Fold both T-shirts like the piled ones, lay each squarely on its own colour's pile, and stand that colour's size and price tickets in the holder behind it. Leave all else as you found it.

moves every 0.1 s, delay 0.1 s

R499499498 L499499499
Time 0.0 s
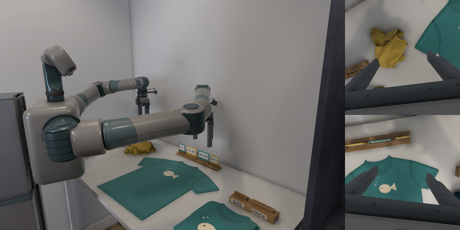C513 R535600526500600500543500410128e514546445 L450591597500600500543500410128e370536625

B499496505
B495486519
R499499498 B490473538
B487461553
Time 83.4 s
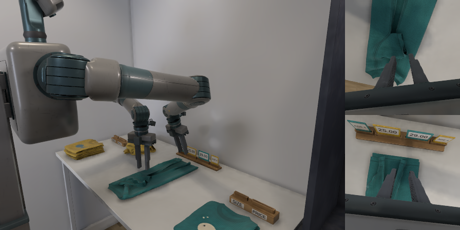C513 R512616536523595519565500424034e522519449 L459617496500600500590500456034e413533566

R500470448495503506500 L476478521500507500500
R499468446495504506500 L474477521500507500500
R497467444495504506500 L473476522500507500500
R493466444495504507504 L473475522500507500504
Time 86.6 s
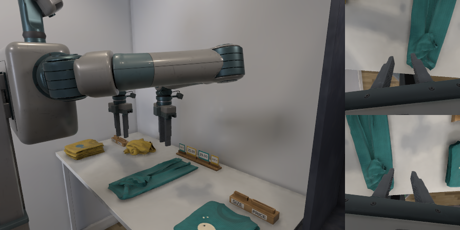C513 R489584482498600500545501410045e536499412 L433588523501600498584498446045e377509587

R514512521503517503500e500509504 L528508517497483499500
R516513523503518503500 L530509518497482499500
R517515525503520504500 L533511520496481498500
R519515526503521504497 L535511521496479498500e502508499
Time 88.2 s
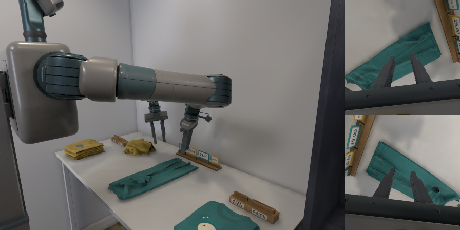C513 R513610522482597517454507412042e530522430 L482610553514597481593493536042e391528580

R518527535502519506500 L540528517494482500500
R516525532502517506500 L537525515494483499500
R515523529501515505500 L533523514495485499500
R513520526501514504500 L530520512496486499500
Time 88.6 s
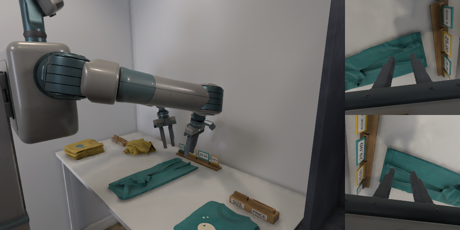C513 R519619533479595522436503423042e525530438 L494619559518595477584497554042e400535574

R511517523501512504500 L526518510496488499500
R509514519501510503500 L522514509497490500500
R507509512501507502500 L514509506498493500500
hold
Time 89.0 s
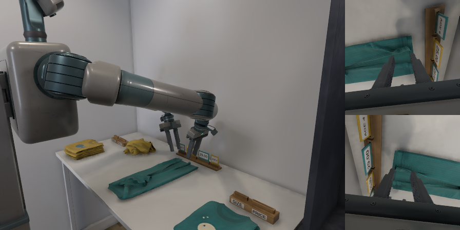C513 R523625541477594525427500431042e520534445 L503625563522594475576500565042e406538568

hold
hold
hold
R499505499 L499504499
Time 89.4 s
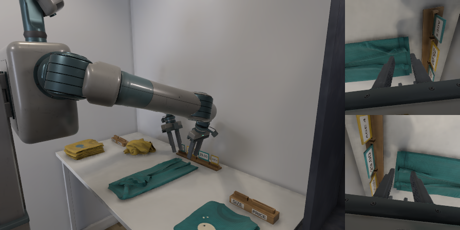C513 R523626542477594525426500433042e519535445 L504626563522594475575500566042e407539568

R498511499 L499511498
R498517499 L499517498
R498521499 L499521498
R498523499 L499523498500499499500
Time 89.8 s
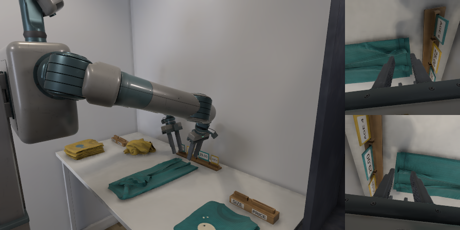C513 R523629542477594526426500433042e518538446 L504629563522594475575500566042e408541566

R497524499 L498524497
R497522499 L498522497
R497519499 L499518497
R498513498 L498513498
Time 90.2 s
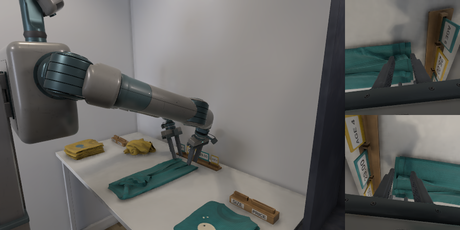C513 R522637542477594525426500433042e515542448 L504637563523594475574500567042e409545563

hold
hold
L499499499
hold
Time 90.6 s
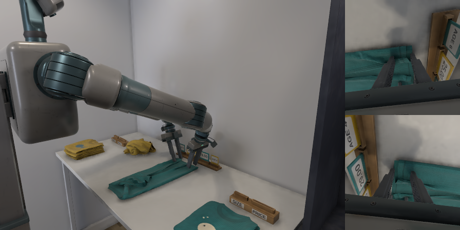C513 R522640542477594526425500433042e514543448 L503640562523594475574500567042e409547563

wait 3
R499498499 L499498499
hold
hold
R499499499 L500499499
R499500499 L500500499
R498502500 L500501498
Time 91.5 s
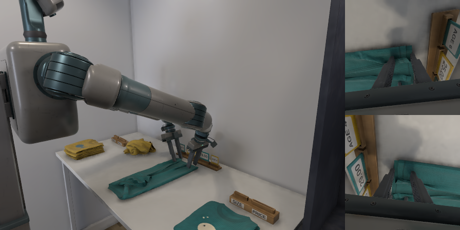C513 R522640542477594525426500433042e514543449 L504640562523594475574500567042e409547562

R498502500 L500503498
R498503500 L500503497
R498502500 L500503498
R498503500 L500503497
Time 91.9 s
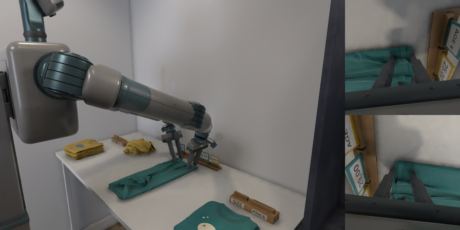C513 R522641542477594525426500433042e513544449 L504641562523594475574500567042e410547562

R498502500 L500504498
R498502499500500500490 L499504497500500500490
R497502498500500500490 L498503497500500500490
R497502498500500500495 L497502498500500500496
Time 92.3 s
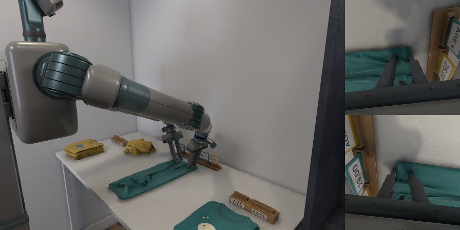C513 R522641542477594525425500433032e512545450 L504641562523594475574500567032e411547561

R497502497 L496503498
R497501497500500499493 L496503497500500500493
R497502496 L496503497
R497502496500500500494 L496503497501500500493
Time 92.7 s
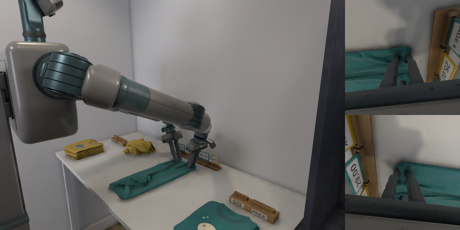C513 R521641542478594526425500433021e513544449 L504641561523594474574500567022e410548561

R497502496 L495503497
R497502496500499500493 L495503497500500500494
R496502496 L495503497500500500500
R496502497500500500494 L496503497500500500494
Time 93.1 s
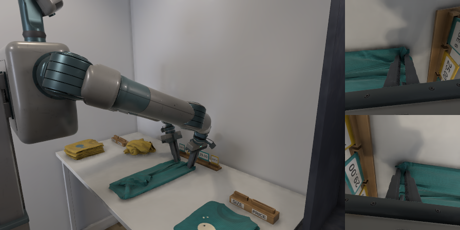C513 R520641541477594526426500433007e514544448 L503641560523594475574500567007e409548562

R497502497500500500494 L496503497500500500494
hold
hold
hold
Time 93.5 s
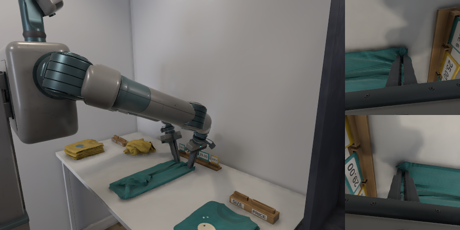C513 R520641541477594526426500433007e514544447 L503641560524594475574499567006e408548563

R499503498
hold
hold
hold
L497504498
hold
R498502498
hold
hold
R499503498 L497503499
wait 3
R499502498 L497504498
hold
hold
R499503498
L497503499
hold
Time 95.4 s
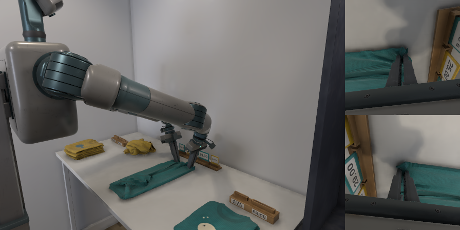C513 R520641541477594526426500433007e514544447 L503641560524594475574499567006e408548563

R499502498 L497504499
hold
hold
R499503498
hold
hold
hold
hold
hold
hold
R499502498
L497503499
R499503498
L497504499
hold
R499502498
hold
hold
R499503498
L497503499
hold
hold
L497504498
hold
R499502498
L497503499
hold
R499503498 L497504499
hold
hold
hold
R499502498
hold
R499503498
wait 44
R498495497500500499500 L496496498
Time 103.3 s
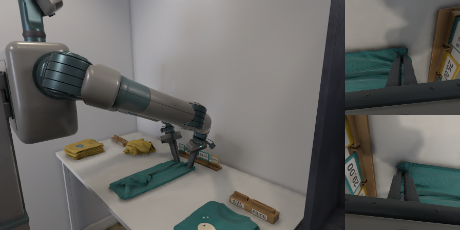C513 R520641541477594526426500433007e514544447 L503641560524594475574499567007e408548563

R497487496 L495488497501500500500
R496479496 L495479496
R495472496501500498500 L495472496501500499490
R493470495 L494469495501501499500
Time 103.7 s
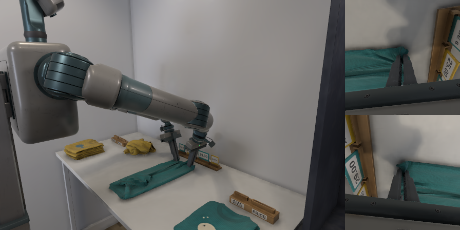C513 R519637540478594526426501433007e518541444 L502637559524594476574499567005e405545566

R493469494501500498500 L492469495
R491469493501500499500 L491469493501500499500
R490469491501500499500 L490469492501500499500
R488468490501500499500 L488469490501500499500
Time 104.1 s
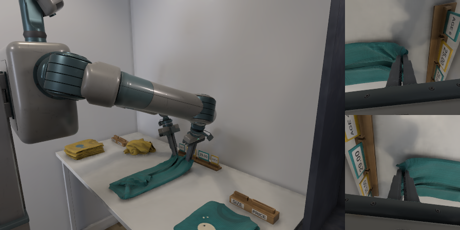C513 R517627538480594527426504433007e522535439 L500627558525594477574497567005e401540571

R487468488501500499500 L486468489501500499500
R484468487501500499500 L484468487501500499500
R482469485501500498500 L481469485501500498500
R480470483 L480470484
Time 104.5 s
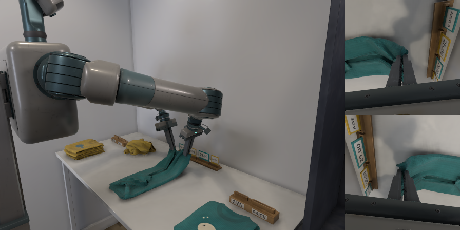C513 R513617535482594529425506434007e527528433 L496617554526594478574495567005e395534576

R479470482502500498500 L478470482501500498500
R477472481 L476472481
R475473479502499499500 L475473480502500499500
R473475478501499499500 L473475478502501499500
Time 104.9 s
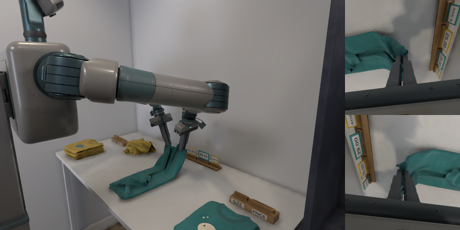C513 R507608529484594531426509434007e531523427 L489608548528594480574492567005e388530581

R471476476501500499500 L472476477502501498500
R470478476501500499500e506485485 L470478475
R469480474501500498500 L469480475501500498500
R468483473 L467483474
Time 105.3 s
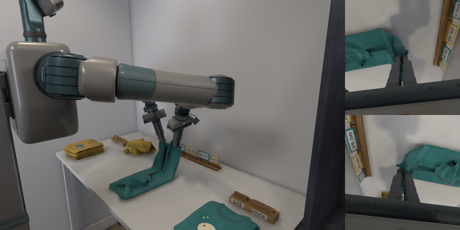C513 R498602521485594532426511434007e533518421 L480602541530594482574489566005e382527584

R467484473501500499500 L466485473501500499500
R466487472501500499500 L466487472501500499500e485495506
R465490472502500499500 L465489471501500498500e486496505
R465493471502500498500 L465493472501500498500
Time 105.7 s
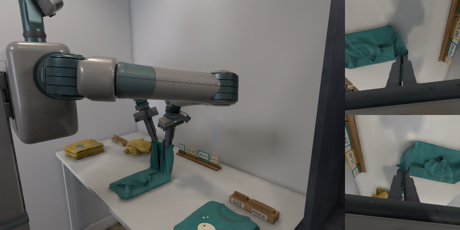C513 R488597513487593533426513434007e535516416 L471597532532593483574487566005e376525586

R464496471 L464496472502500498500
R464498471501499498500 L464498471
R465500471e500505495 L465500471501500499500
R465503471501500498500 L465503471501501499500
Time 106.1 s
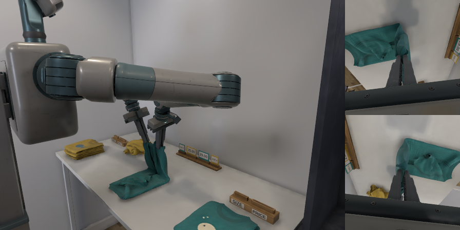C513 R476597502489593535427516434006e535518413 L459597522534593485573484566005e372526586

R466507472 L466507472501501498500
R466510473502500499500 L467510473502500498500
R467512473502499499500 L467512473
R469515474502499498500e496523500 L469515474502500499500e496520496
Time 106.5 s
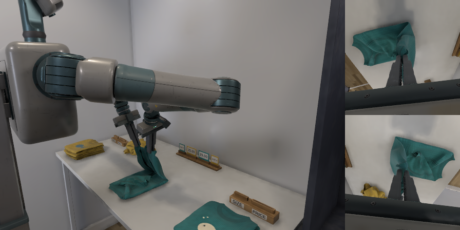C513 R466600493490592537427518434006e534523412 L449600513535593486573482566005e369532586

R470517475 L470517475502500498500e496521495
R472519477501500498500 L472520477
R473521479 L473522479501500498500
R475523480501500498500 L476523480501500498500
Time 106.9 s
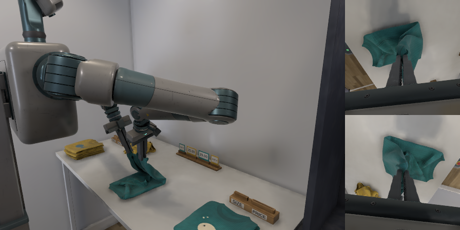C513 R459605487492592538427520434006e532531412 L441605506537592488573480565005e368539584

R477525482502500498500 L477525481
R479527483 L480526483502500498500
R482528485502500498500e489532496 L482528484
R485528487e489529496 L484528487502500498500
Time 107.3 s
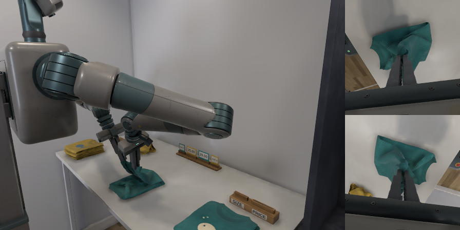C513 R453614482493592540428523435006e529542412 L435614501538592489573477565005e365549580

R486529488501500498500e490527495 L486529489
R488529490501500498500e489526494 L488529491502500498500
R490529491e489524493 L490529492
R493528494502500498500e490522492 L492528493501500498500
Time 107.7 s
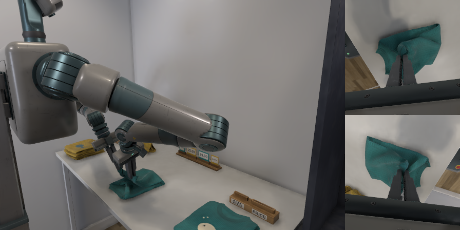C513 R449624478495591541428525435006e525551410 L431624497540591491572475565005e362557576

R494528495e491520492 L494528495501500498500
R495527496e491518492 L495527496
R496525497501500499500e492516493 L496525497501500499500
R497517497e494511495 L497517498501500499500
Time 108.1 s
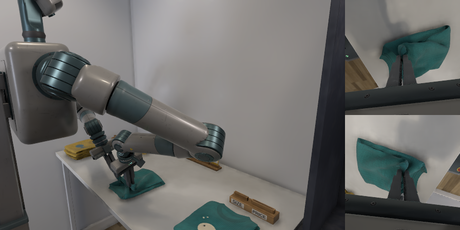C513 R447633477496591542428527436006e522557407 L430633496541591492572473564005e358562574

R498510498e497506497
Re499501499 L499503499
hold
hold
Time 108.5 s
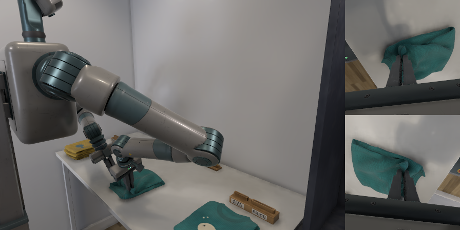C513 R447634477497591542429527436006e522559407 L429634496542591492572473564005e357563573

hold
hold
R500499499
R501499499 L500500499
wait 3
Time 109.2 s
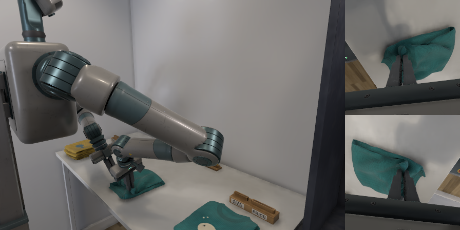C513 R447634477497591542429527436006e522558406 L430635496542591492572473564005e357563573

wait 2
R499502499499500502500 L499502499499500502500
R498504499498500504505 L498503498497500503510
R497504498496500506500 L497504497496500505507
R495503496495500506508 L496503496495500506506
R493502495495500506500 L494502495494500506500
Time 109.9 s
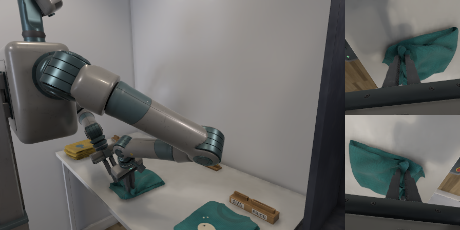C513 R447636476492592539427522435020e523557406 L429636495538592488573478565019e358562573

R492502493495500507500 L493501494494500507503
R490502491494500507500 L490502492494500507500e505493504
R489503490494500507500 L489503490494500507500e506494503
R488503489494500507500 L488503489495500507500
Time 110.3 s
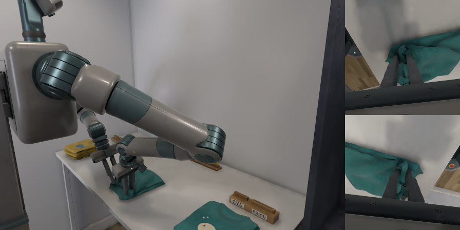C513 R445636474486593534426513434020e523556407 L427636494532593483574487566022e359560575

R487503489495500506500e502496503 L488503489495500506500
R487502489495500505500 L487502489496500505500
R487501489496500504503 L486501489496500505500
R488499490497500504500 L486499490497500504500
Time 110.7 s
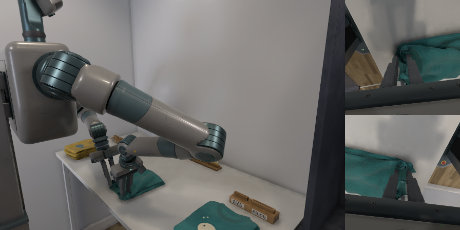C513 R441637471481594528426505433020e523555407 L424637490526594478574495567022e360560575

R489496490498500503500 L488497492497500503503
R492492492 L492493494
R496488494499500501500 L494489497499500501500
R499486496 L496485499
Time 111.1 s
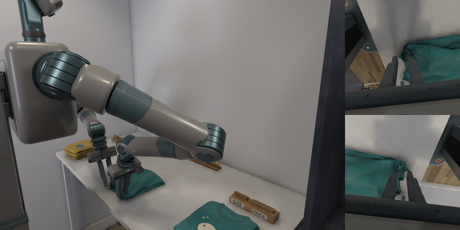C513 R438636468478594526426501433023e523555407 L420636488523594475574500567025e359560575

R501485497500500500503 L497484500
R500485497 L498484501
R500485498 L498484500500500500503
R500484498 L498485500
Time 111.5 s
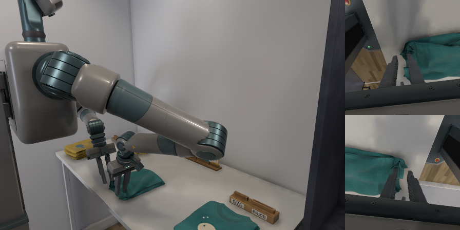C513 R438632467478594526426501433026e525553407 L420632488523594475574500567025e359558576

R500484498500500500503e506489504 L498485500e505490505
R500485498 L498485501
R500485497 L498485501
R500485497 L497485501
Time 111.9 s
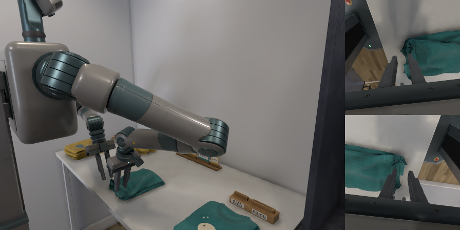C513 R439627467478594526426501433029e526550407 L419627489523594475574500567028e360555577

R500486498 L498486500500500500503
R500489498 L498490500
hold
hold
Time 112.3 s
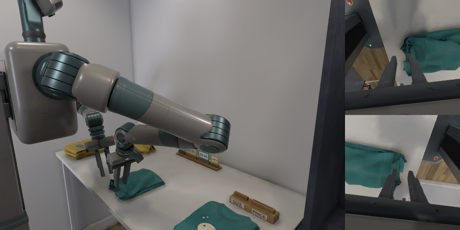C513 R439623467478594526425501433029e527549408 L419623489523594475574500567031e360554578

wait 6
R499500500
hold
hold
R504494505498500499503 L500493508502504500500
R509488511497500498506 L500487517504509500503
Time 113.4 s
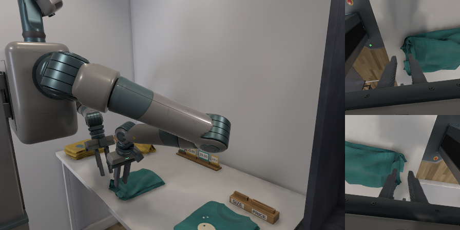C513 R439623467478594526426501433029e527548408 L418623489523594475574500567031e360553578

R515482517496500497500 L500481526506513500500
R518479520495500496503e508468529 L499479531507516500503
R521477522494500495500e508464532 L499477534507517501500
R522475523494500495504e507461532 L499475536508518501500
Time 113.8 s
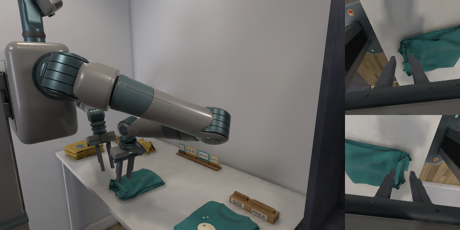C513 R443618472481596522426500433038e529540416 L418618497520595478583496556036e360542583

R524473525493500495500 L499473538508520501500
R525472526493500495503 L499471541509521500505
R526471527493500494500 L499470542509522501500
R525473527493500494503 L499470543510522501500e491452511
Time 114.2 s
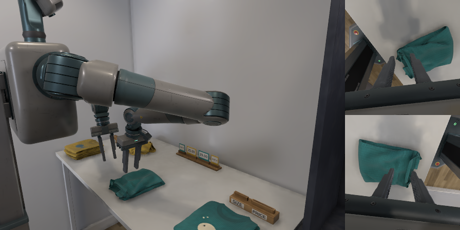C513 R451610480486598515426499433045e530528426 L418610509515597482593493536041e358527588

R523481525494500495500 L499470541509523501500e490453509
R521490523495500496503 L498471538508524501500
R519498521496500496500 L497471536506524502500
R518501520497500496503 L497472534506524503503
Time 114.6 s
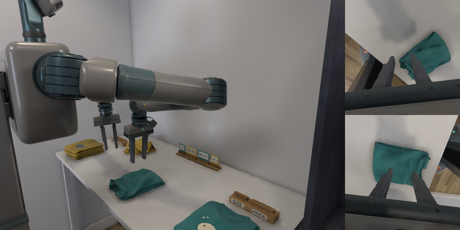C513 R458605489492599508426499433051e529520433 L417601522510599488599491511041e354514590

R517502519497500496500 L497472533506523503500
R517502519497500497500 L498473533506523502500
R517502518497500497500 L497474532506522502500
R516502517497500497504e495492515 L498475530505522502500
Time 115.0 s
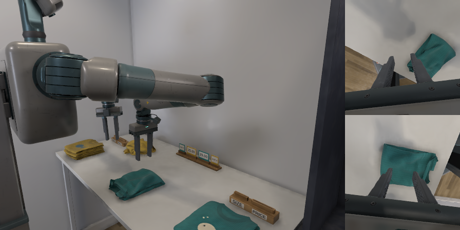C513 R463605495495600505426500433054e527519437 L416592533505600493599494486044e349505591

R515502516497500497500e495492515 L498477528505521502500
R514501515497500497500e495494514 L498478526505519502503
R513501514 L498480525505517502500
R511501512498500498500 L499481522504515501500
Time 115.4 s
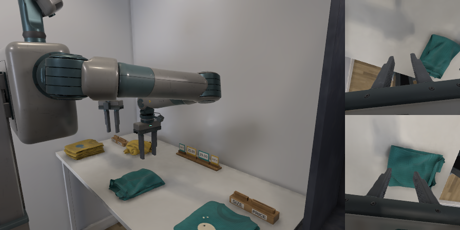C513 R468606501498600501426499433058e526517441 L415585542502600497593497464047e345499591

R508500508 L499487515503511501500
R504500504500500499503 Le500492499
hold
hold
